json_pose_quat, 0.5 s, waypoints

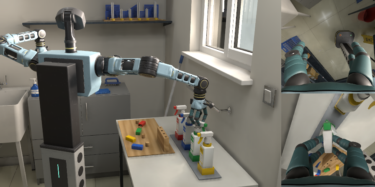R 124 -708 230, 0 0 -100, -89 46 0, 16, tips 18 -17 130, 19 15 130, -19 16 130, -19 -15 130. L 340 409 436, 0 0 -100, 0 -100 0, 112, tips 19 66 131, 19 -66 131, -19 -66 131, -19 66 131. Base. Camera -1424 -888 840, 91 30 -28, 31 -95 0
{"right": {"position": [0.124, -0.708, 0.230], "rotation": [0.001, -0.521, 0.854, 0.002], "gripper": 0.016, "thumb": [0.018, -0.017, 0.130], "index": [0.019, 0.015, 0.130], "middle": [-0.019, 0.016, 0.130], "ring": [-0.019, -0.015, 0.130]}, "left": {"position": [0.340, 0.409, 0.436], "rotation": [0.000, 1.000, 0.000, -0.001], "gripper": 0.112, "thumb": [0.019, 0.066, 0.131], "index": [0.019, -0.066, 0.131], "middle": [-0.019, -0.066, 0.131], "ring": [-0.019, 0.066, 0.131]}, "base": [0.000, 0.000, 0.000]}

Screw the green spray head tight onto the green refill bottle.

{"right": {"position": [0.124, -0.708, 0.229], "rotation": [0.000, 0.035, 0.999, 0.001], "gripper": 0.001, "thumb": [0.018, 0.001, 0.123], "index": [0.019, -0.011, 0.116], "middle": [-0.019, -0.011, 0.116], "ring": [-0.019, 0.010, 0.117]}, "left": {"position": [0.341, 0.409, 0.436]}}
